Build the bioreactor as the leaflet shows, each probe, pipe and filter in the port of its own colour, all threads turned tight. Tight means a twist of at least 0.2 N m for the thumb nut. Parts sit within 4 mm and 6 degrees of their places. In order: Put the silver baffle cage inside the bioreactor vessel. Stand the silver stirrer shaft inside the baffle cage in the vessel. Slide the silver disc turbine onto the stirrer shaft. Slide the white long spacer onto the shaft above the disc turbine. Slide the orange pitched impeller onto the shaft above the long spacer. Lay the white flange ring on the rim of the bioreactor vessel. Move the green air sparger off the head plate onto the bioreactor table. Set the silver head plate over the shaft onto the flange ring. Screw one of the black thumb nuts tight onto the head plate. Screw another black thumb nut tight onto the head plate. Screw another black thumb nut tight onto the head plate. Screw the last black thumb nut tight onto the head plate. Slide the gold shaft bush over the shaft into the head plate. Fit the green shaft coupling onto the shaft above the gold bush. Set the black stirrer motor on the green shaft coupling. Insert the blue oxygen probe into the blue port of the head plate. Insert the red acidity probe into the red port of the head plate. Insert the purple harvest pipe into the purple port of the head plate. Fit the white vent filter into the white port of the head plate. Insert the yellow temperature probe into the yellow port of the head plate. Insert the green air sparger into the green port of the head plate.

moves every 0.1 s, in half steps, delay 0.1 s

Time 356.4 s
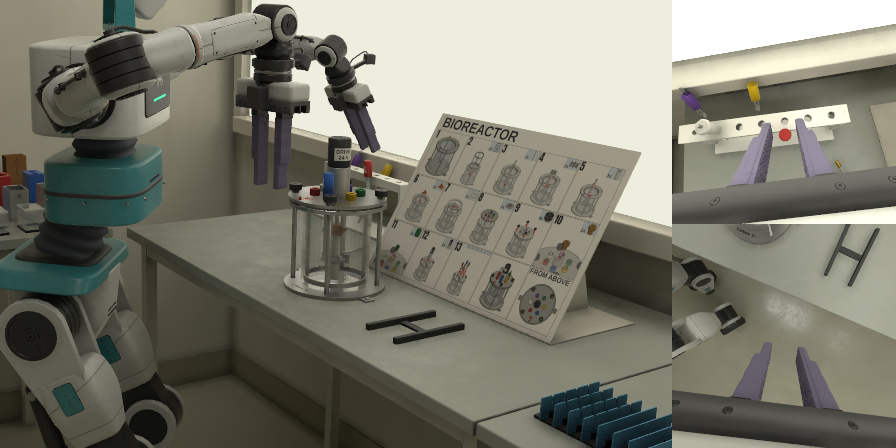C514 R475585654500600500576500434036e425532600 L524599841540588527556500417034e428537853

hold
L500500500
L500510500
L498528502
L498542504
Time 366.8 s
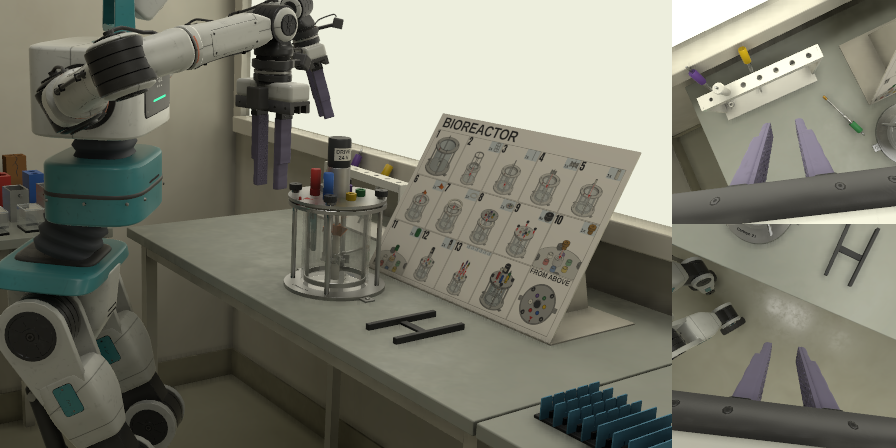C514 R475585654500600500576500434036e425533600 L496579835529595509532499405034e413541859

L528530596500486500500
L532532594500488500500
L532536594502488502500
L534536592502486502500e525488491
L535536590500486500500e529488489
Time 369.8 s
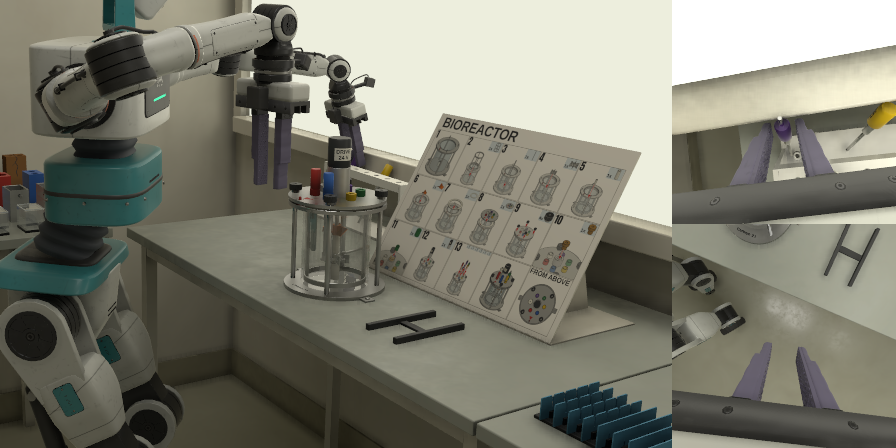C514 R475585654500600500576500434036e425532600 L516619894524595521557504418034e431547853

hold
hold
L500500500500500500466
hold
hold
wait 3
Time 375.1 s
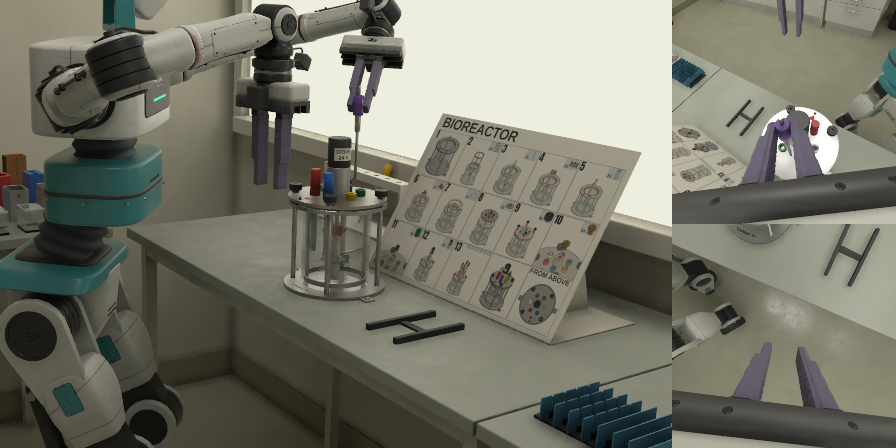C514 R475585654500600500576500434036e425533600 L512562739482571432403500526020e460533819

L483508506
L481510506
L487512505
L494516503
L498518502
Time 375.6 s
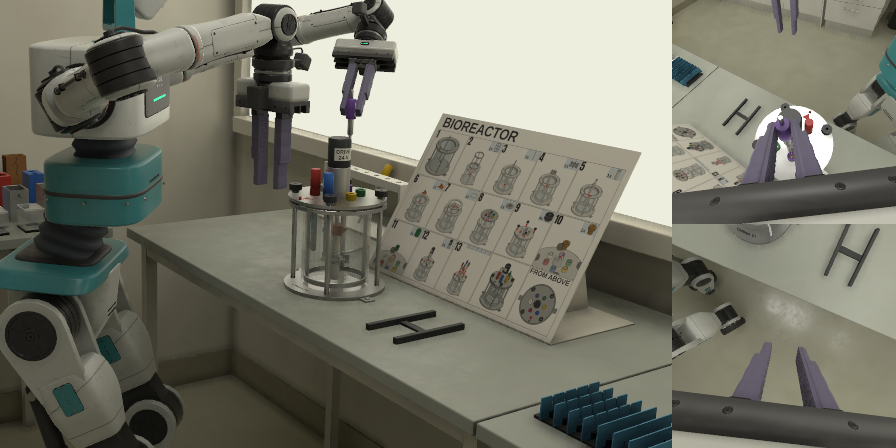C514 R475585654500600500576500434036e425533600 L509564740482571432403500525020e458534824

L500518500
L502514500
hold
hold
hold
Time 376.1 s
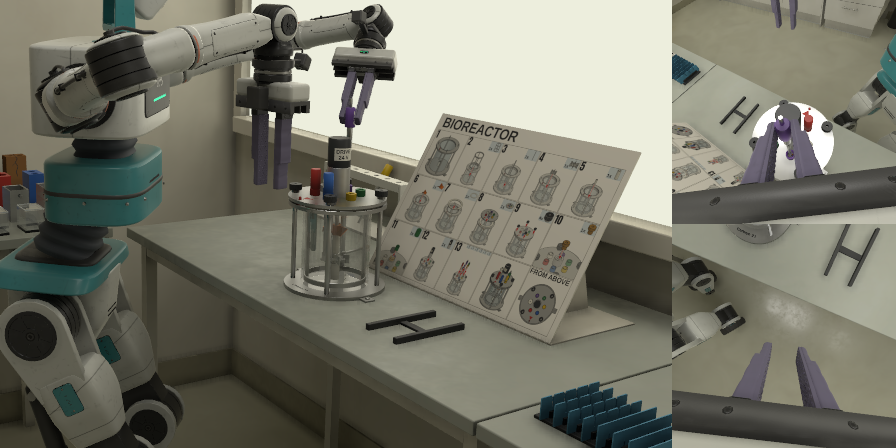C514 R475585654500600500576500434036e425533600 L508568740482571432403500526020e458536825

hold
L500526500
L500552500
L500570500e499526512
L500576500e499524510
L498572500
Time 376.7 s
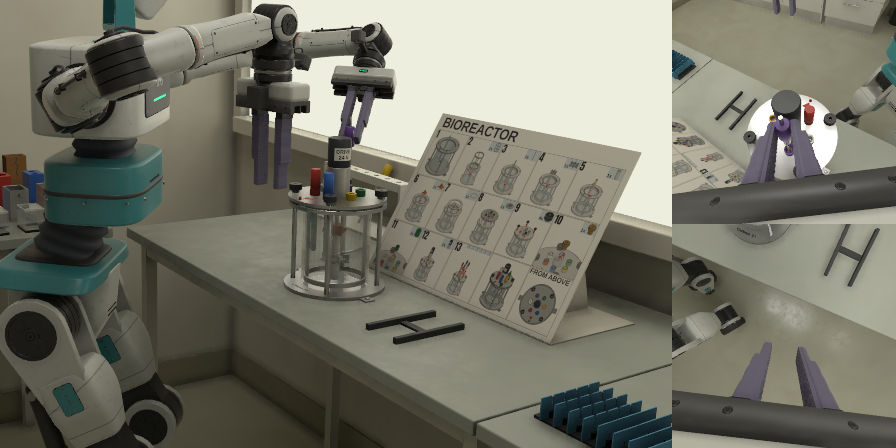C514 R475585654500600500576500434036e425533600 L508580740482571432403500526020e458540827

L500562500
L502554500
L500548500
L500540500
L500530500
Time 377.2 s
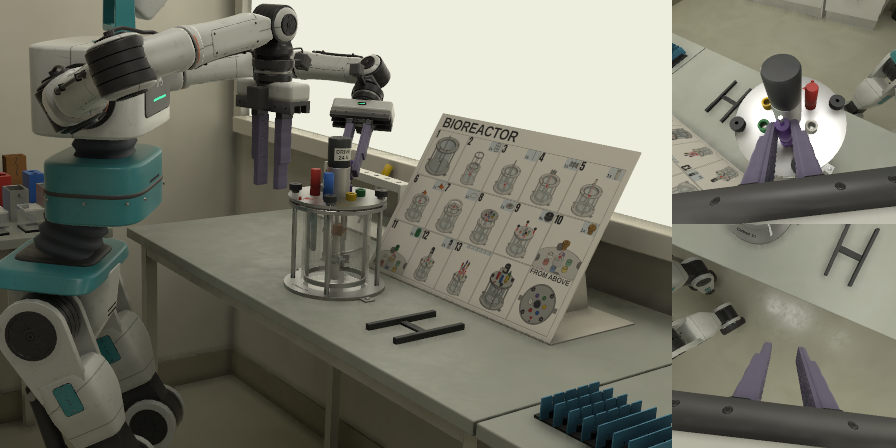C514 R475585654500600500576500434036e425533600 L508596740482571432403500526020e458548828

L500516500
hold
hold
L500508502502500500528
hold
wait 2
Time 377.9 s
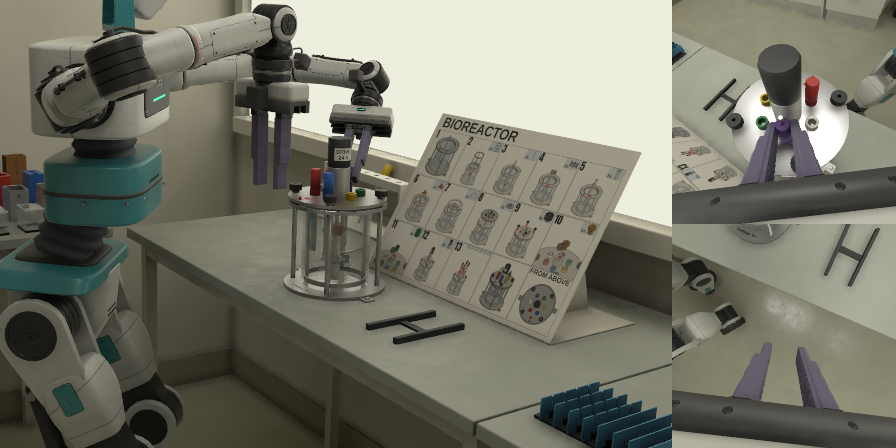C514 R475585654500600500576500434036e425533600 L508598740482571431403500526020e458550828

hold
hold
L498494498
L500474500e500482498
L500450500e498470498
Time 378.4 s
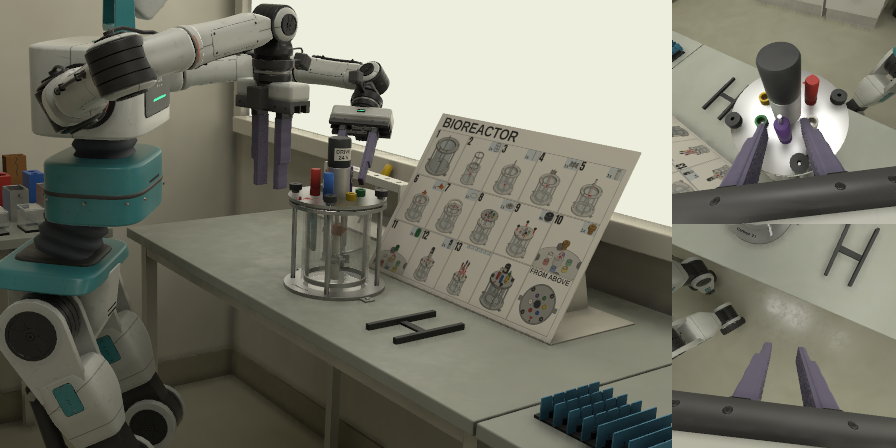C514 R475585654500600500576500434036e425533600 L508598740482571432403500526048e458550828

L500434504e496468500
L500432514502496500500
L503456549506486501500
L503486587510476501500
L503502607512472501500e443486562
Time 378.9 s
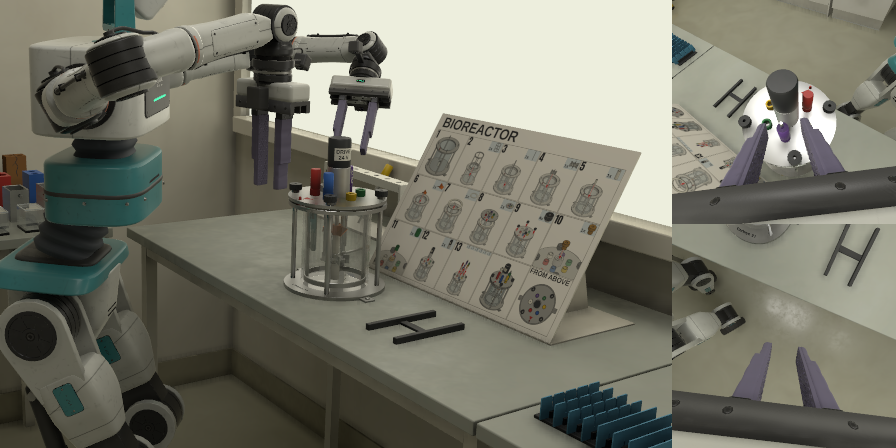C514 R475585653500600500576500434036e425533600 L509584748487573433402499518048e455542831

L504508611514470502500
L504510609516470502500
L502512611516470502500
L502512611516470502500
L502512611514470502500e452500533
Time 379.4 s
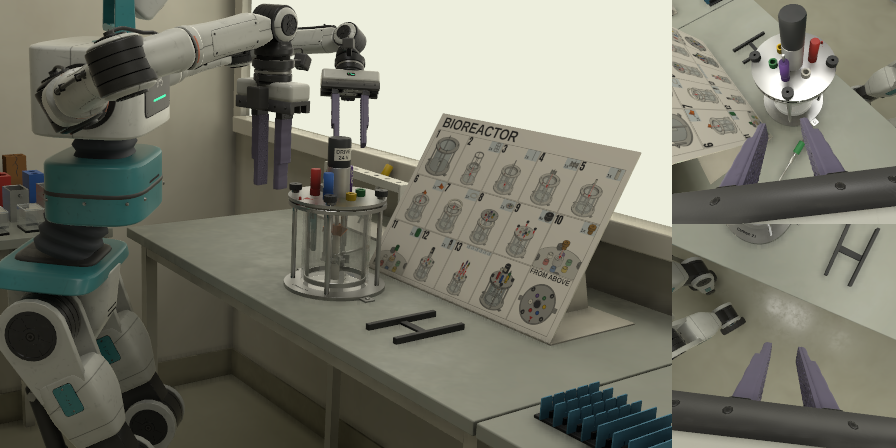C514 R475585654500600500576500434036e425533600 L510586779505582442401498489048e440541846

L502512611514472502500e453500529
L502510611514472503500e457500524
L502510613513470505500
L502510613513470505500
L500512613513470507500
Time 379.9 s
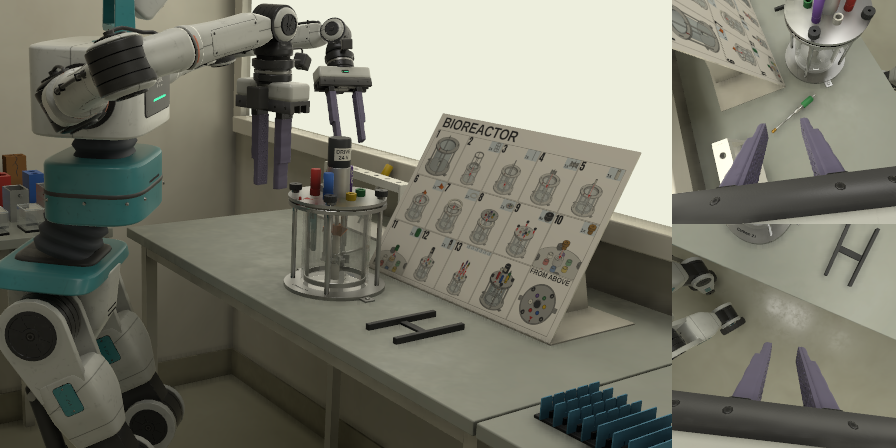C514 R475585654500600500576500434036e425533600 L510589810517588456408498461048e427542854

L500510611513470507500
L500510611513470507500
L498510612513470509500
L498510612513470509500e502490498
Re498492502 L500510613513468509500
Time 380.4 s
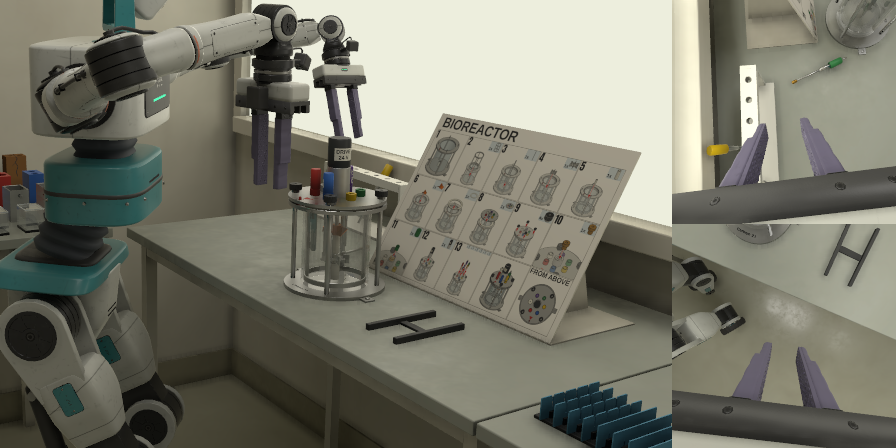C514 R475585654500600500576500434036e425533600 L510592841520594472423497436048e423544856

L498508610513468509500
L498510608511470509500
L498510592509476507500
L499506566510482505500
L500502536
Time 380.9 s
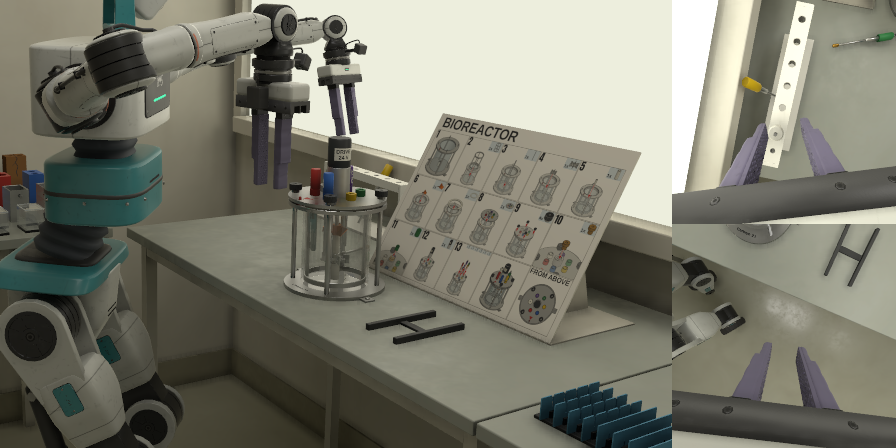C514 R475585654500600500576500435036e424532600 L509595869518597486443499418048e427541854

hold
hold
hold
L504518500
L508536499500498500500
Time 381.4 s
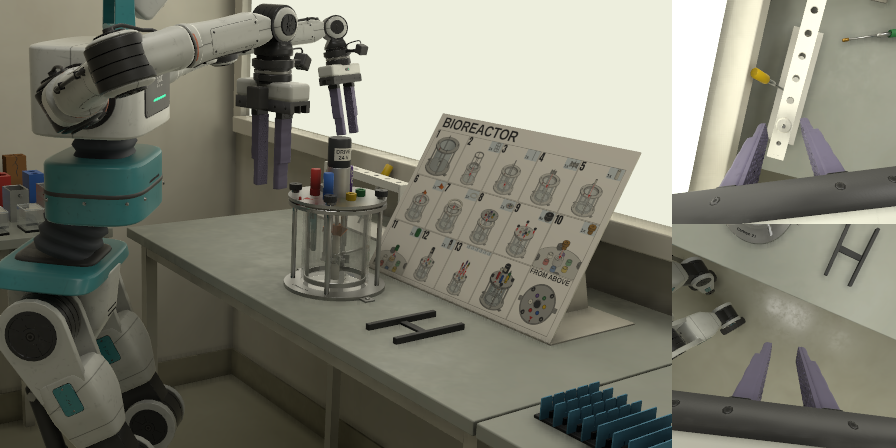C514 R475585654500600500576500434036e424532600 L509595872518598489445500416048e428541854

L506544499
L502544498500500500500
L500544500
L500538500
L500522500
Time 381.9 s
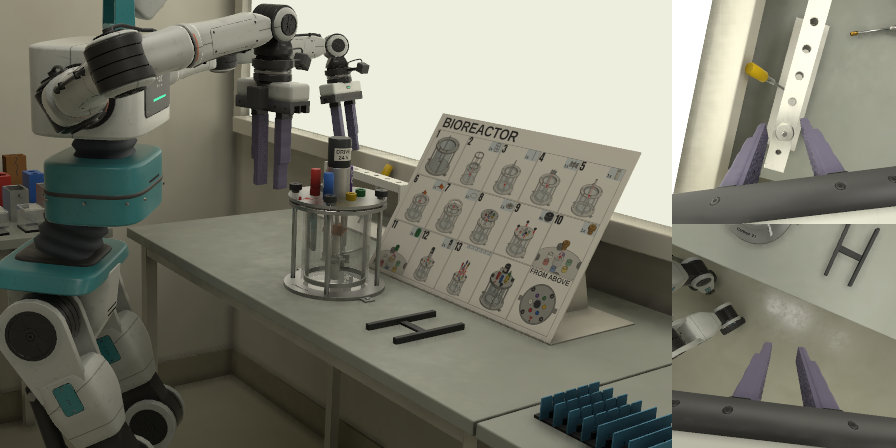C514 R475585654500600500576500434036e424532600 L510607872517598489446500416048e428545854

hold
L500500500
hold
L500500500500500500460
L500500500500500500460
L500500500500500500460
hold
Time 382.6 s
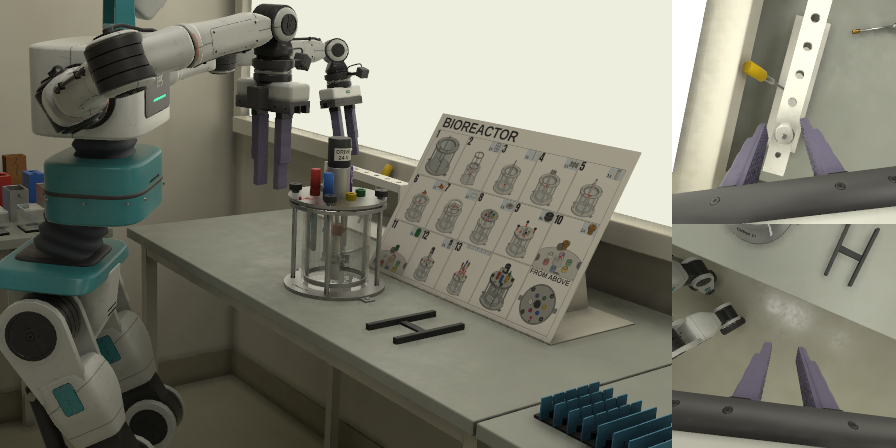C514 R475585654500600500576500434036e424532600 L510609872517598489446500416046e428546854

L500500500500500500464
hold
L500496500
L500478500
L500458500e502480496
L500446498
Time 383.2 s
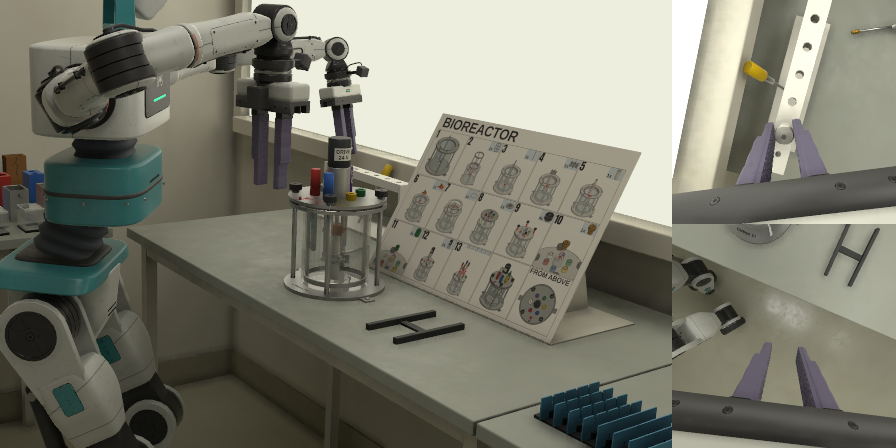C514 R475585654500600500576500434036e424532600 L510607872518598489446500416026e428546854

L499444490
L496456461
L494466427
L492476407
L489484398
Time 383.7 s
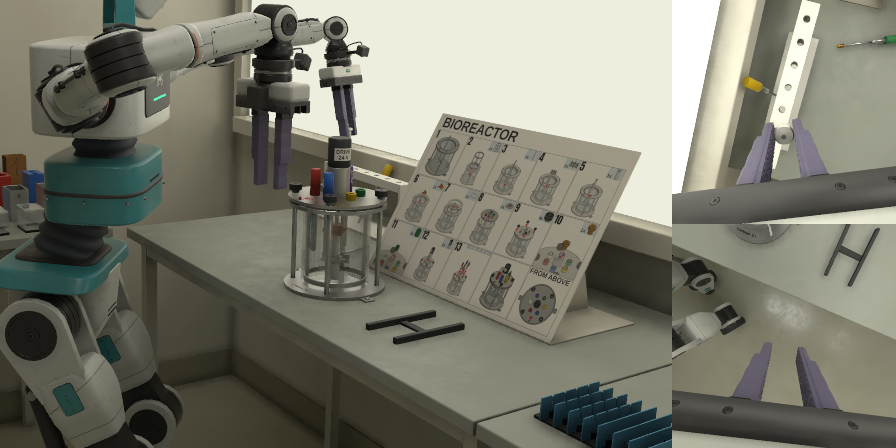C514 R475585654500600500576500434036e424531600 L510594863518598489446501416026e425542855

L489488394e490492503
L489490394
L490488392
L490488392
L491490394
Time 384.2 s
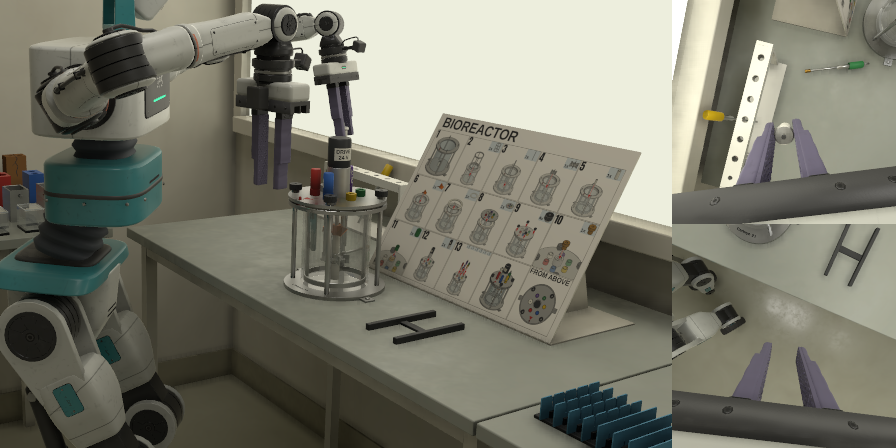C514 R475585654500600500576500434036e424532600 L507590835518598489446501416026e423540856

L491490394e522480486
L489488394e528474481
L489488394e533476477
L491488394e537474472
L491488394e540474468
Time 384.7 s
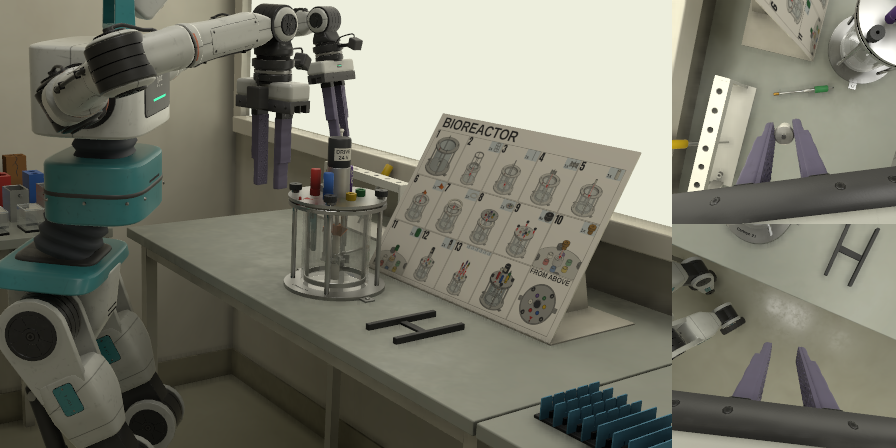C514 R475585654500600500576500434036e424532600 L504587805518598489446501416026e429535851

L489488394e542472462
L489488394e543470456
L491488394e544468450
L491488396e544470446
L491488396e545470440
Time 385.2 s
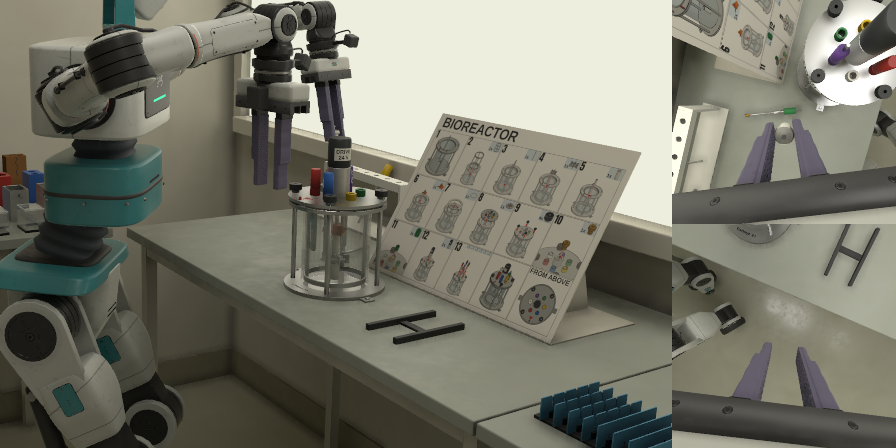C514 R475585654500600500576500434036e424532600 L501584776517598489446500416026e441527840

L489488394e543472434
L489488394e540474430
L491490400e536478429
L494502425e526486444
L497516453
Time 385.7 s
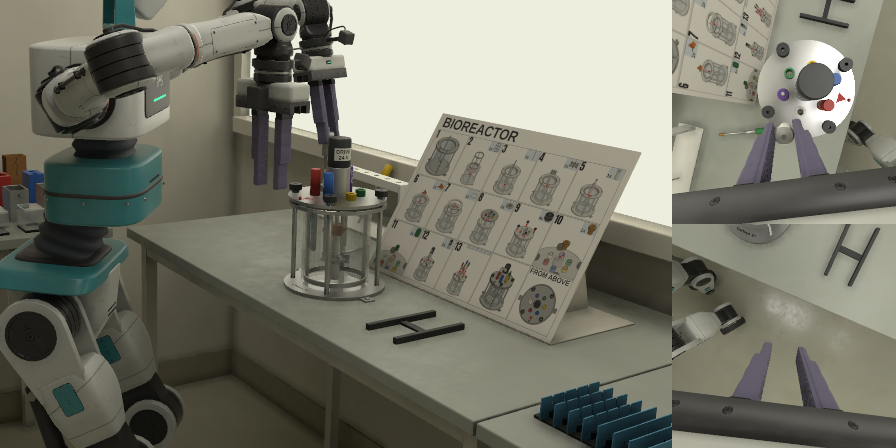C514 R475585654500600500576500434036e424532600 L498581747517598489446500416026e453519821

L498514478
hold
hold
hold
hold
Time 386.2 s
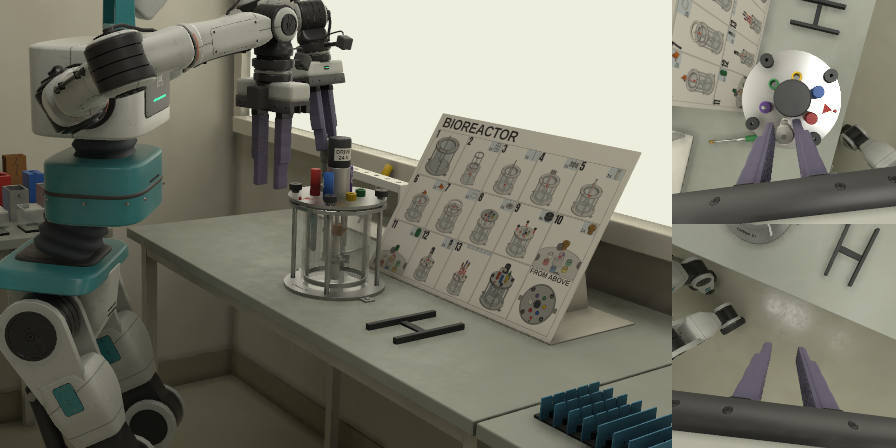C514 R475585654500600500576500434036e424532600 L498583740518598489446500416026e455519817

L502506500
L502514498500500498500
L502522498
L500524500
L500532500
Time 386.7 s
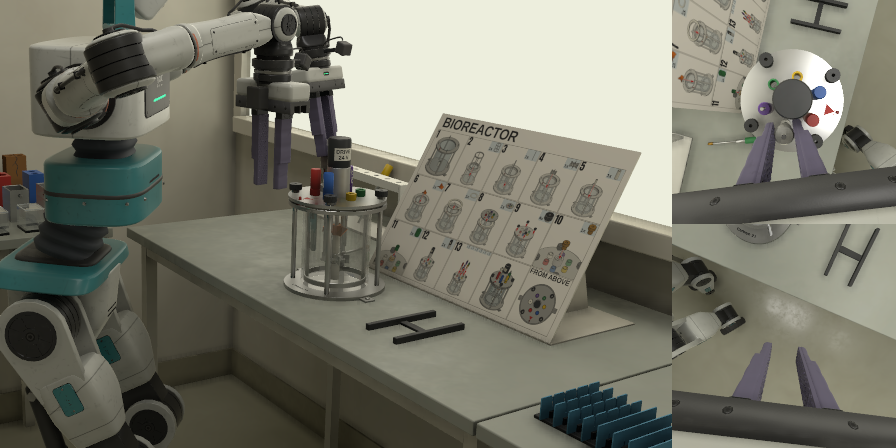C514 R475585654500600500576500434036e424532600 L498587740518598489446501416026e456520817

L500538500
L500534500
L500526500
L500514500
hold
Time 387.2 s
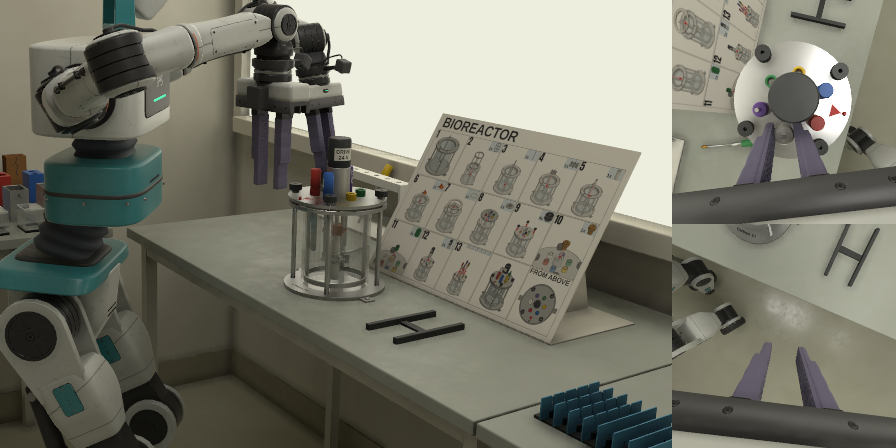C514 R475585654500600500576500434036e424532600 L498595740519598489446500416026e457523817

hold
L498504502500500502510
L498504502500500502509
hold
L500502500
R491492509498500504500 L500490500
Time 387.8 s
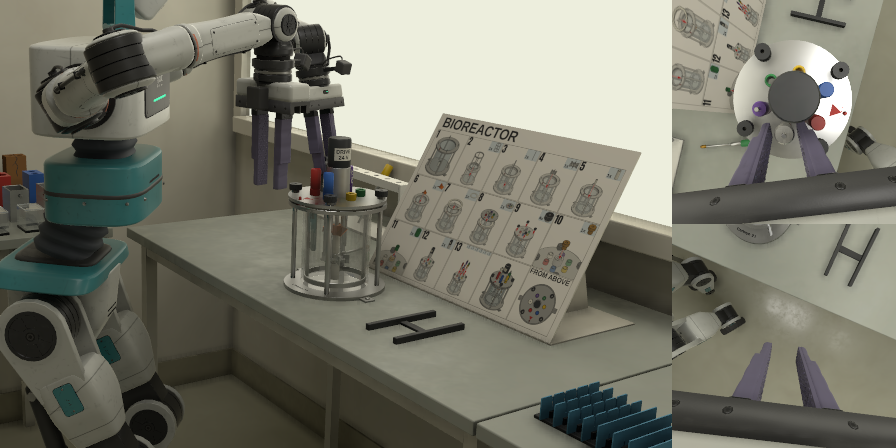C514 R475585654500600500576500434036e424532600 L498595740518598488446500416036e457524817

R475480525491500507500 L500470500e492482497
R459466544485500512500 L500452502e488474497
R445454558480500518500e542438559 L499440508502500502500
R445454560480500518500e531420570 L493436523507500509500
R452460551482500516500e517424566 L487438547512500519500
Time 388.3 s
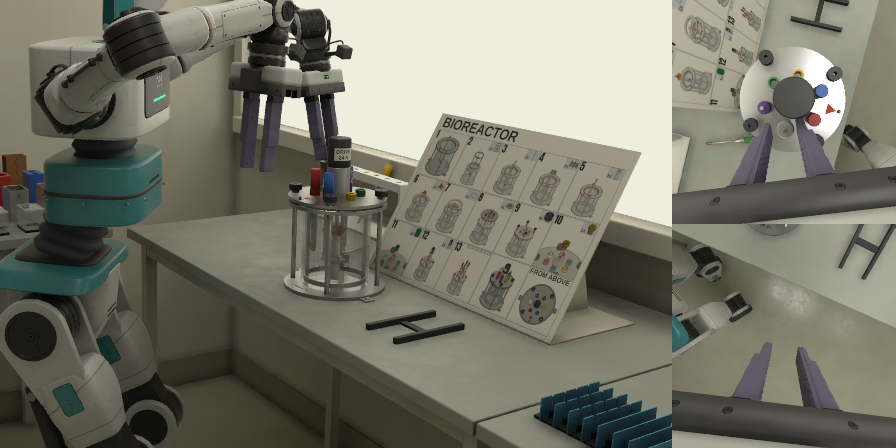C514 R467578662491599489576500435036e431523608 L498586741517598489446500416035e455519817

R466474533489500511500e509454545 L484446553514500524500
R487490513 L487458545514500522500
L491472529511500513500
L497488512
hold
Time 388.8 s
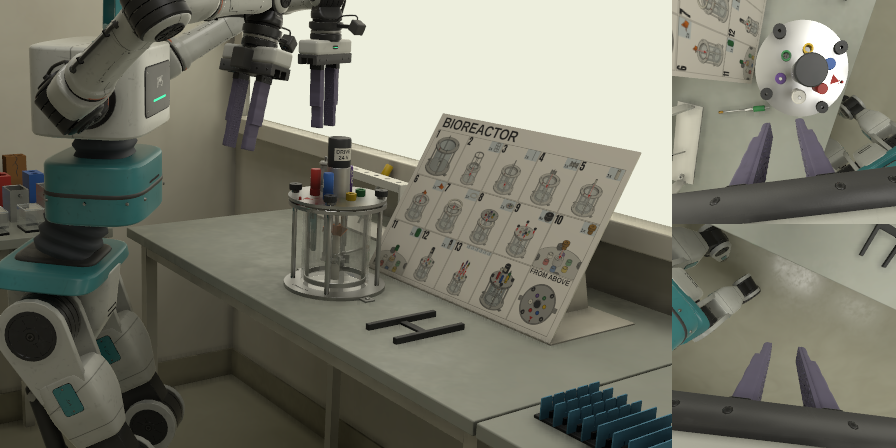C514 R459572670483597480576500435036e434512618 L495573752500600500446500416035e454515815

hold
hold
hold
hold
B500500503
B500500509
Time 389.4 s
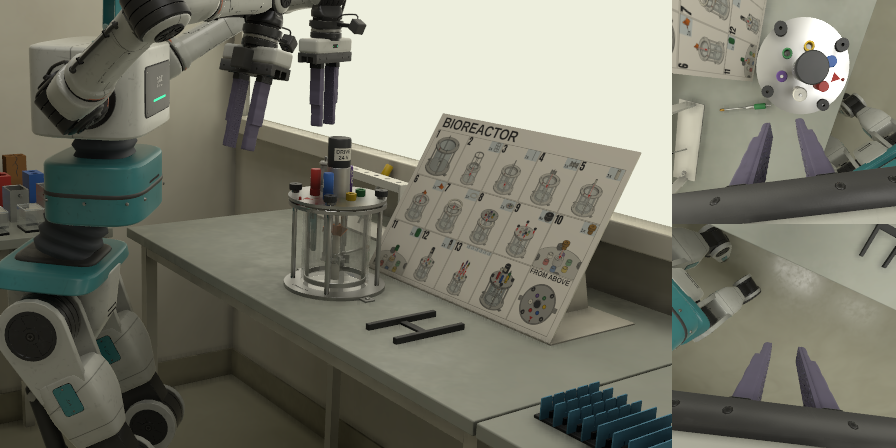C514 R459572670483597481576500435036e434512618 L495572753500600500446500416035e454515815

B500500516
B500500522
L500500502 B500500528
R500500502 B500500535
B500500541
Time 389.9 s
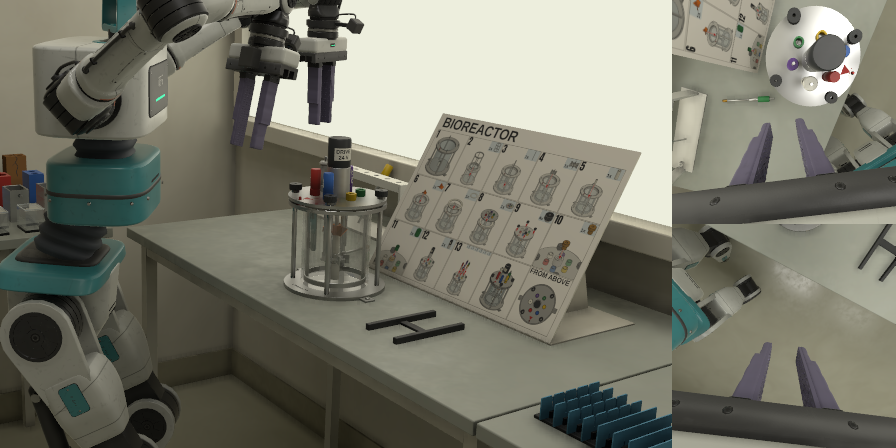C514 R463572676485597479580500440036e441512622 L493573761500600500452500413035e448515820

L500500502 B500500546
B500500551
R502500500 B500500556
B500500561
B500500565
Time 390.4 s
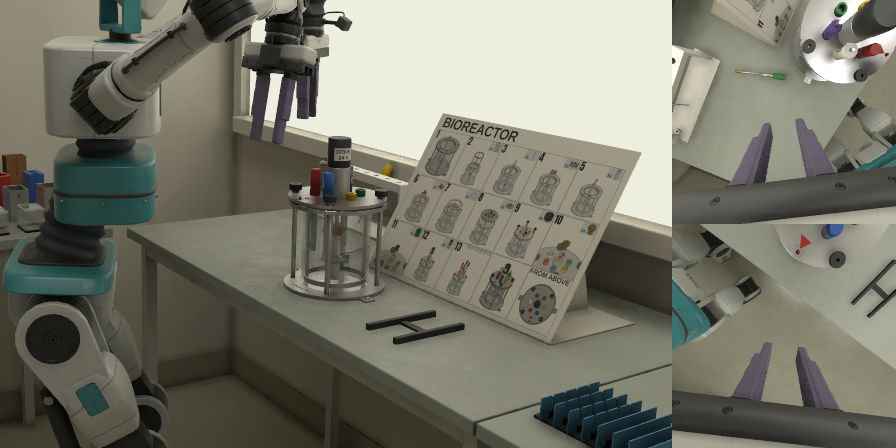C514 R471572692489597477590500456036e459512636 L484572781500600500469500405035e429515831

B500500569
L498500500 B500500572
B500500575
B500500578
B500500580
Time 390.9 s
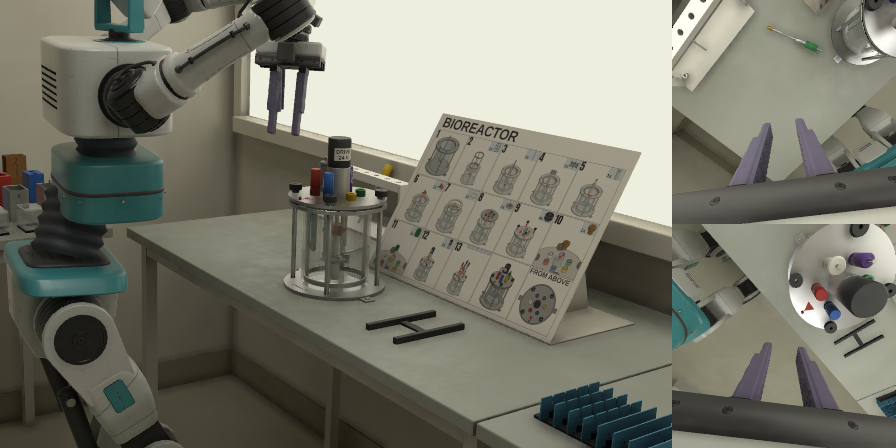C514 R477572719495597475598500481036e480512661 L465573808500600500495500400035e398515841

R498498502 B500500581
B500500582
R500500500 B500500583
B500500583
B500500582
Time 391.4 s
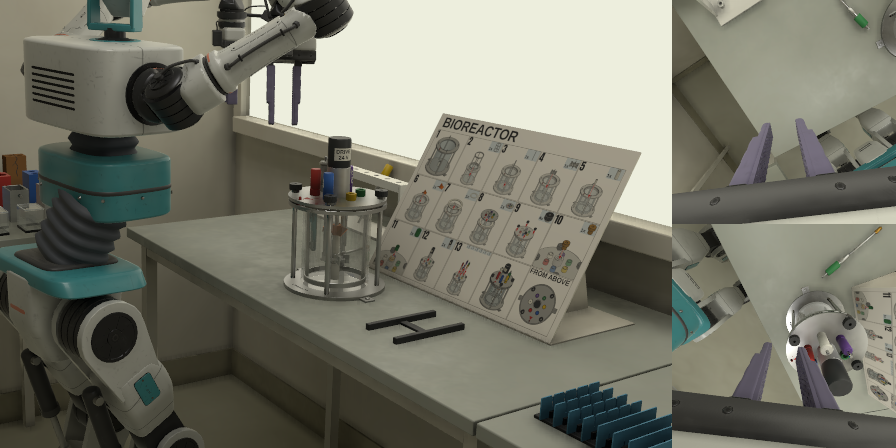C514 R474572750503597474599500513036e495512696 L435573831500600500527500404035e361515842

B500500581
B500500579
B500500577
B500500575
B500500572
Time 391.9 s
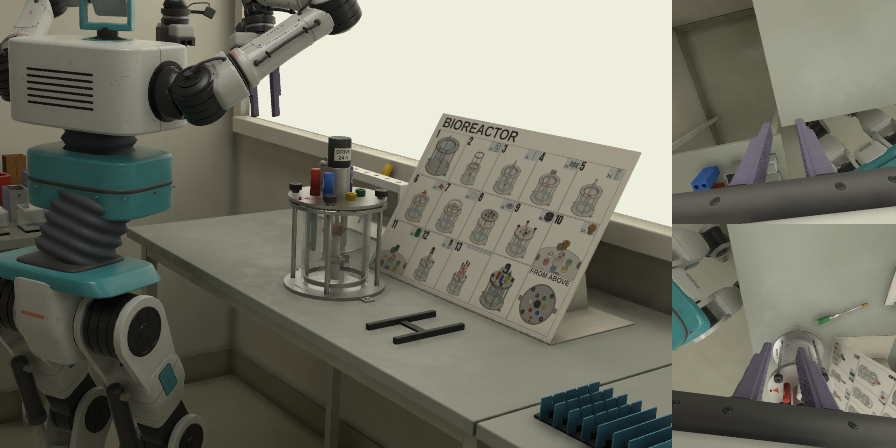C514 R462572778511597477590500543036e499512733 L400573843500600500555500416035e326515831

B500500568
B500500564
B500500560
B500500556
B500500551
